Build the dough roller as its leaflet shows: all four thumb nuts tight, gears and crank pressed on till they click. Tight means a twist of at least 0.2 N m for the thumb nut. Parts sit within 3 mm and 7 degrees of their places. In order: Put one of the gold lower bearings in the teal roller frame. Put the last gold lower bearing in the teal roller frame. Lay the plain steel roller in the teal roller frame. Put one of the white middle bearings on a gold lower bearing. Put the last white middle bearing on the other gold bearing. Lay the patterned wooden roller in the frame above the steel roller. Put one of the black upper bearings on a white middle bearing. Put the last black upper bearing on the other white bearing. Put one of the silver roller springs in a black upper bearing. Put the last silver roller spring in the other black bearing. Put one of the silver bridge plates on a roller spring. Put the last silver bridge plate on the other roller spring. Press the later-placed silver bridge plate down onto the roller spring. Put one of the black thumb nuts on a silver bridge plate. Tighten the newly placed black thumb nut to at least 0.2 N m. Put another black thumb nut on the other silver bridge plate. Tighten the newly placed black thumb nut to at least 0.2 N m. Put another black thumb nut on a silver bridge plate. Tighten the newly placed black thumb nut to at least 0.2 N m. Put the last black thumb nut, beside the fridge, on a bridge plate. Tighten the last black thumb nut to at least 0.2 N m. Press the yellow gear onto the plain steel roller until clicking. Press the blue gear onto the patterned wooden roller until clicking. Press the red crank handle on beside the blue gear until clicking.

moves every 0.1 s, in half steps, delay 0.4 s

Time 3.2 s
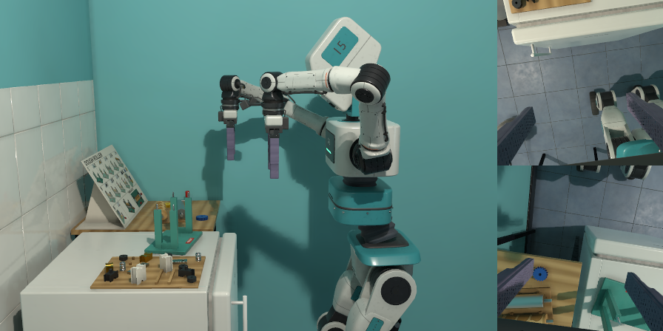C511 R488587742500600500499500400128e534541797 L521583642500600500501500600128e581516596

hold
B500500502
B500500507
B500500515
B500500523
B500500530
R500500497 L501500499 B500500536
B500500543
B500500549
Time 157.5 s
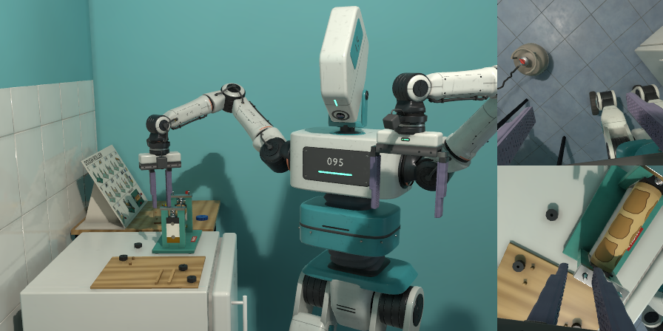C511 R432616675500600500586500551034e489533721 L587583531500600500418500557128e658516555

R500500500501390501500
R499502501501390501500
R500502500500392500500
R500500500500392500500
R500500500500392500500
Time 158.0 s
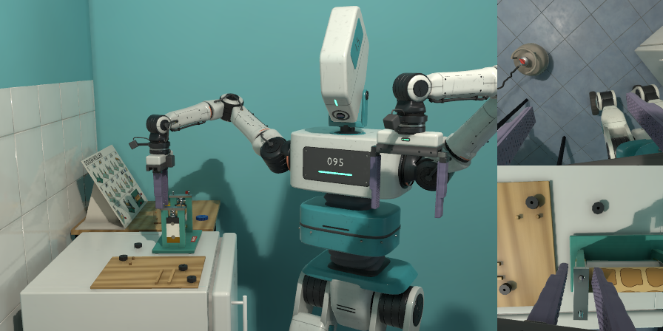C511 R432616675500600500510500600034e488540724 L587583531500600500418500557128e658516555

R500500500500390500500
R500500500500390500500e495524507
R500500500500392500500
R500500500500392500500
R500500500500392500500
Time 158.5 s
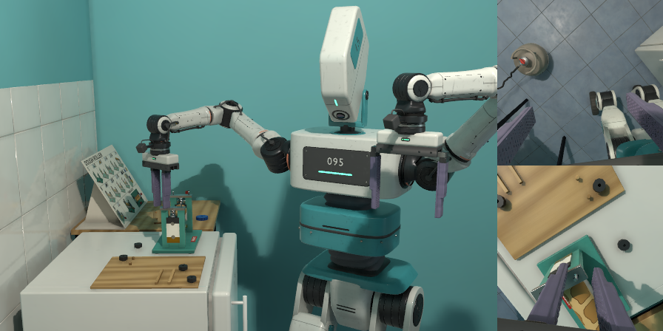C511 R432616675499600500413500549034e487547727 L587583531500600500418500557128e658516555

R500500500500390500500
R500500500501390501500e494520503
R500500500501392501500
R501500501500392500500
R501500501500398500466
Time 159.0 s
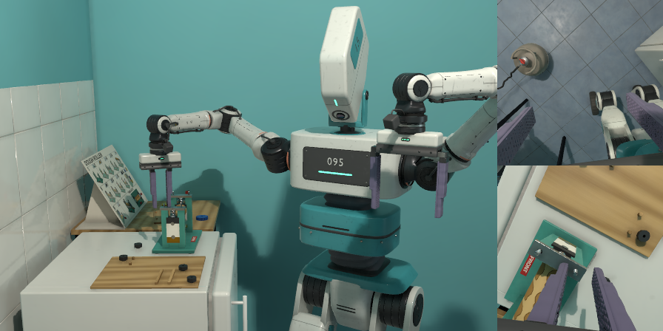C511 R432616675500600499414499449034e486552728 L587583531500600500418500557128e658516555

R500500500500438500500
R500500500501480499500
hold
R500500500501500501500
hold
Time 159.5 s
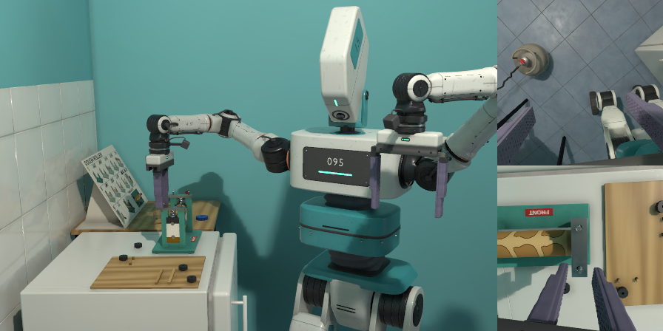C511 R432616675500600499485499401034e485555729 L587583531500600500418500557128e658516555

hold
hold
R500500500500546500500e500500500
R500502500500592500500
R500502497497608500500
R500502494497610500500
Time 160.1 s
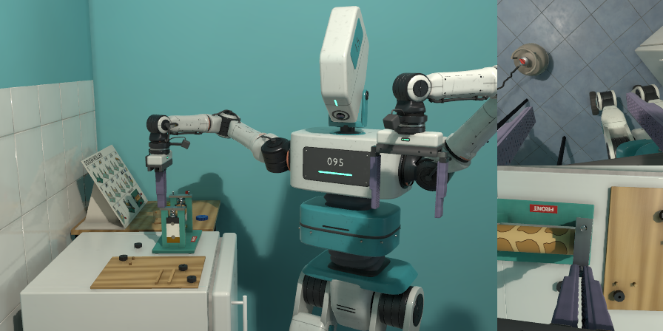C511 R432616675500600500487500401005e485555729 L587583531500600500418500557128e658516555

R499500493499610501500e503486497
R497500491499610501500
R495502488499610501500
R492502488497610503500e502486496
R490502490497612503500e502488496
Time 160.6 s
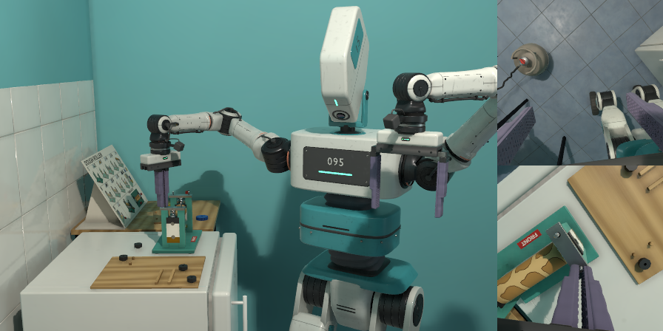C511 R433616676500600500416500446006e486552728 L587583532500600500418500557128e658516555

R488502490497612503500e502486496
R486502491497610503500e503482494
R485502492497610506500e505478493
R483502494498610504500e505478493
R485502495498610504500e505480493
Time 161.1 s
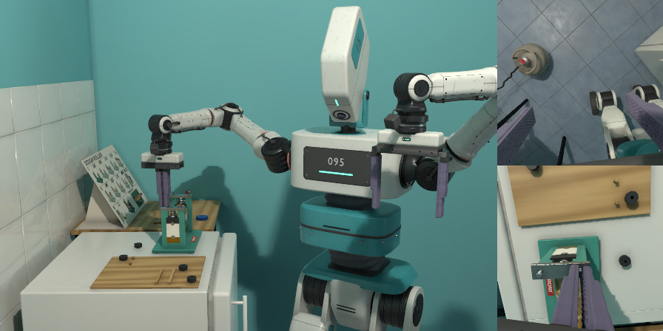C511 R434616676501600501407500536005e487548727 L587583532500600500418500557128e658516555

R483502497498612504500
R485502498500612506500
R485502498501610504500
R487502498501610504500
R487502498501610504500e503472486
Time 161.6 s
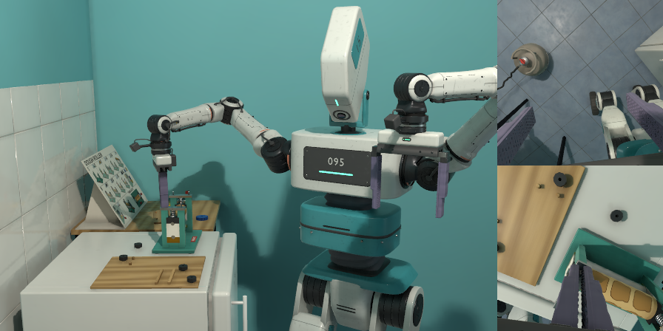C511 R434616675502600500495500600006e488541725 L587583531500600500418500557128e658516555

R489502497500610503500e502474485
R487502495500610503500e502470479
R487502495500610503500
R486502494500610503500
R486502494499604501529
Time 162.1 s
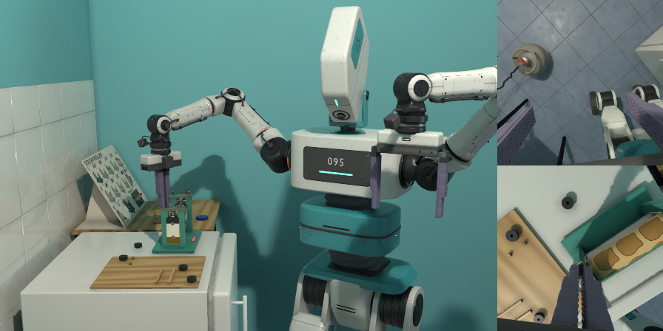C511 R433616675501600500578499562006e489534722 L587583531500600500418500557128e658516555

R485502495500564503500
R485502495500522503500
hold
R497502500
R501500501499500501500
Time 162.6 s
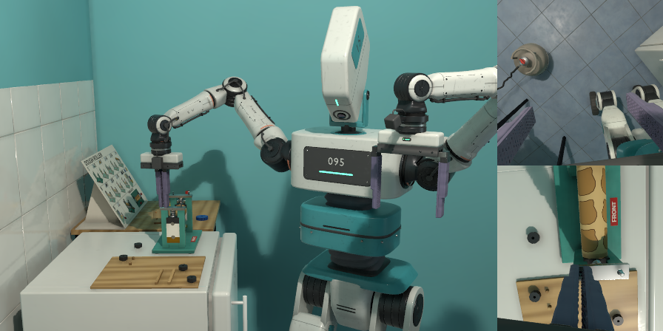C511 R434616675502600500592499460005e491524714 L587583531500600500418500557128e658516555

hold
hold
hold
R500500500500454500500
R500500500500408500500e493536528
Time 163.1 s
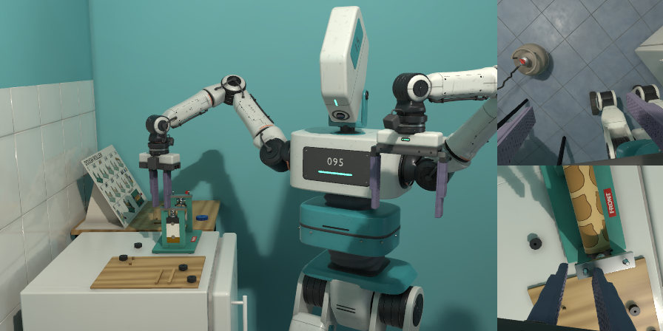C511 R432616675500600500590499456035e491524714 L587583531500600500418500557128e658516555

R500500500500392500500
R500500500500392500500
R500502500501392501500
R500502500501390501500
R501500501501390499500
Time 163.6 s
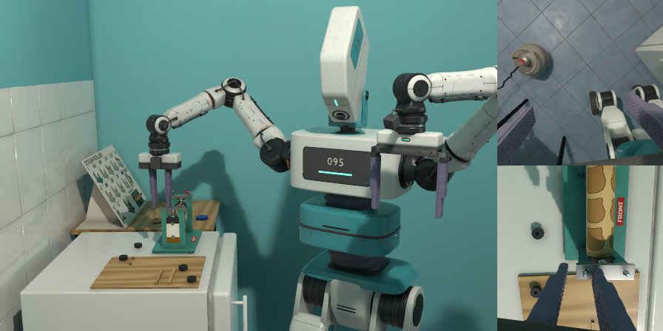C511 R432616675500600500599500490035e490528717 L587583531500600500418500557128e658516555

R500500500501392499500e491534517
R499500501500392500500
R500502500500390500500
R500502500500390500500
R500500500500392500500
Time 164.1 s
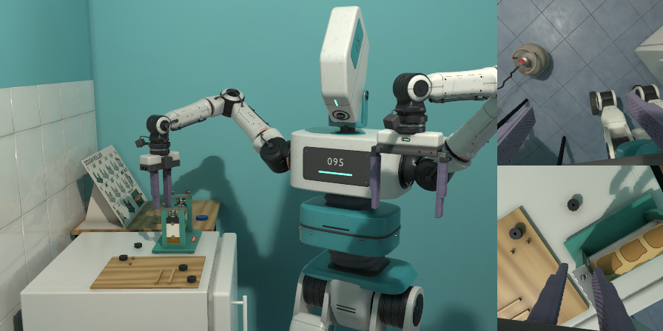C511 R432616675500600501550499587035e488538724 L587583531500600500418500557128e658516555

R500500500500392500500
R500500500500392500500e497524508
R501500507503392500500
R501502510503390500500
R499502501500390500500
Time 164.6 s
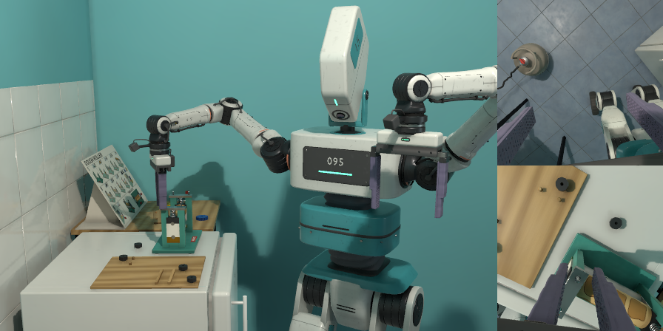C511 R432616675500600500459500591035e487544726 L587583531500600500418500557128e658516555

R500502500501390499500e494524505
R500500500503392500500
R499500501501392501500
R500502500500390500500
R501502499500390500500
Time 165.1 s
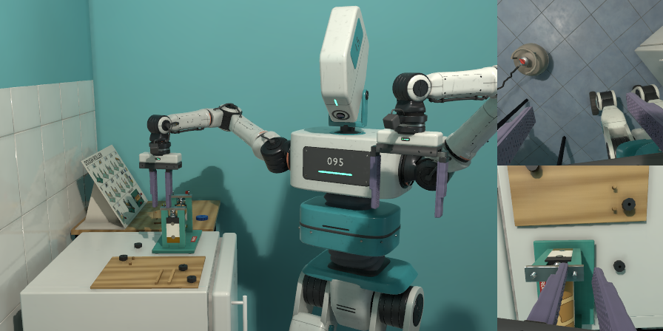C511 R432616675499600500400499500035e486551728 L587583531500600500418500557128e658516555

R500502500500392500500
R500500503501398499466e494520503
R499500501500436500500
hold
R500500500
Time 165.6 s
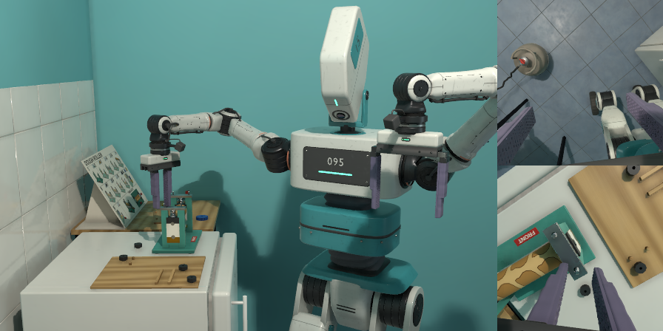C511 R432616675499600499450499413034e485554729 L587583531500600500418500557128e658516555

R500500494500500500500
hold
hold
hold
R501502499500546500500
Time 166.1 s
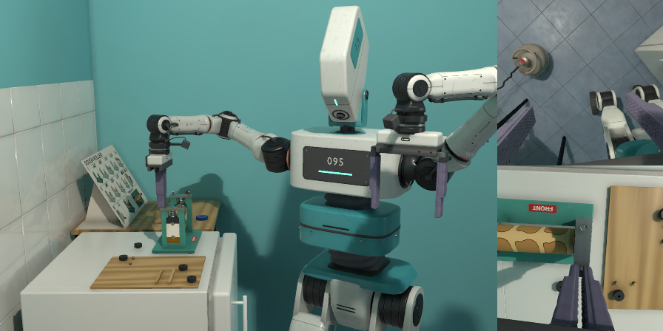C511 R432616675500600499486499401005e485556729 L587583531500600500418500557128e658516555

R501502499500594500500
R500502497499608501500
R500502494497610500500
R499502493497610500500
R496502493499610501500e504488499
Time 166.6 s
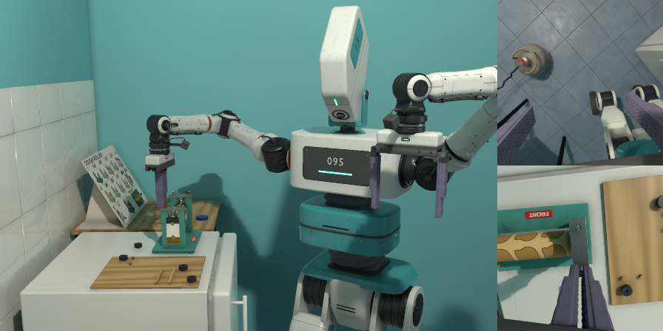C511 R432616676500600500453500411005e485554729 L587583532500600500418500557128e658516555

R495502491499610501500e499492496
R492502491499612501500
R492502491497612503500
R489502491498610504500
R488502492497610503500
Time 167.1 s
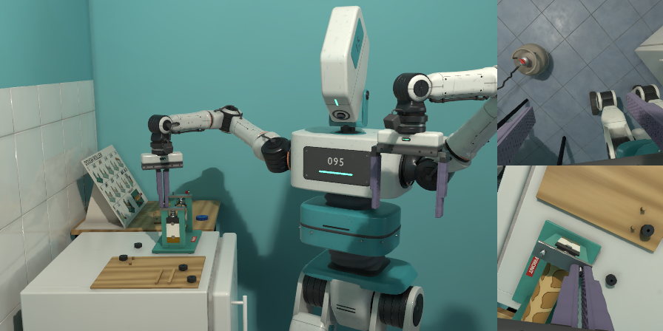C511 R434616676500600501400501495005e486550728 L587583532500600500418500557128e658516555

R486502494498612504500e503484494
R487502495498612504500e503484494
R487502495498610504500e505480493
R487502495498610504500e505476490
R489502497500610503500e505474490
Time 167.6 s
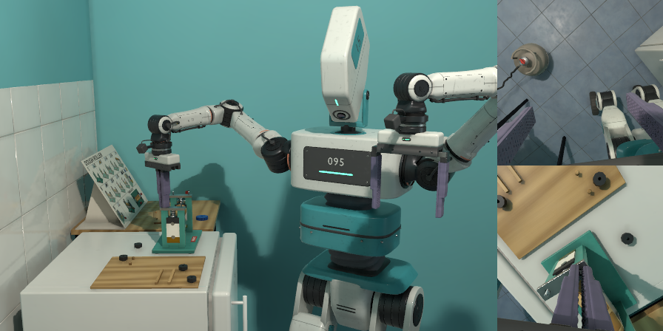C511 R434616675501600501446500584005e487545726 L587583531500600500418500557128e658516555

R489502497500612503500e506472489
R489502497500612503500e505472485
R490502495500610503500e506472486
R490502495500610503500
R489502494500610503500
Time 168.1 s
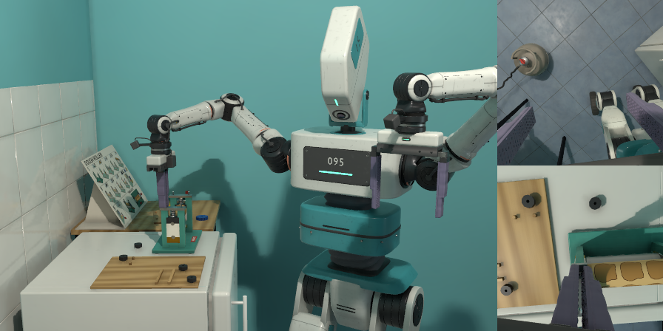C511 R433616675502600500545499589005e488538724 L587583532500600500418500557128e658516555

R490502493500602503529
R488502492500564503500
R488502492499524501500
hold
hold
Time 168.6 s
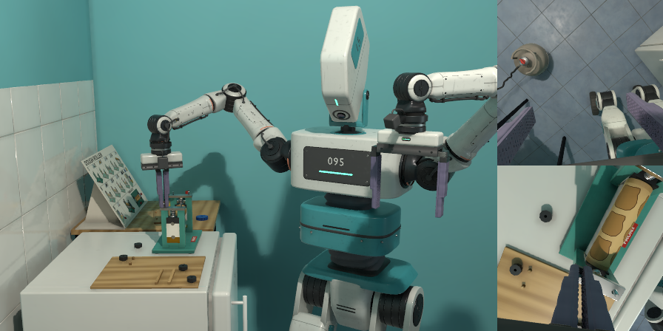C511 R434616676501600500600499508006e491529719 L587583532500600500418500557128e658516555

hold
hold
hold
hold
R500502503500466500500
